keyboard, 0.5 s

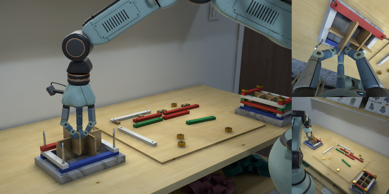R -183 400 985, -3 100 1, 78 1 63, 3, tips 0 -12 146, 6 5 147, -6 5 146. Base. Camera 514, 0 28 96, 100 -1 0

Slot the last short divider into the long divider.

> f25 x3 index -2 -1 -2 middle -2 0 1
